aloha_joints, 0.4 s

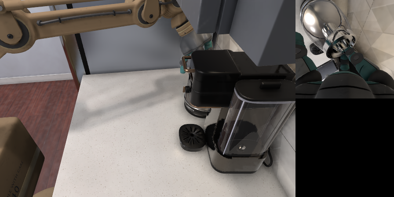R joints -20 61 93 -33 69 61, 850 187 197, 52 -35 -78, 65 -43 63, 63, tips 0 -96 108, 11 6 121, -14 8 122. Torso joints 129. Camera 611 -379 572, 5 74 -67, 100 -9 -3
[-0.356, 1.068, 1.628, -0.579, 1.198, 1.059, 0.47, 0.000, -0.096, 0.108, 0.011, 0.006, 0.121, -0.014, 0.008, 0.122, 0.129]

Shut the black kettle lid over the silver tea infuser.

[-0.384, 0.973, 1.620, -0.859, 1.172, 1.245, 0.47, 0.000, -0.098, 0.108, 0.014, 0.008, 0.122, -0.014, 0.008, 0.122, 0.129]
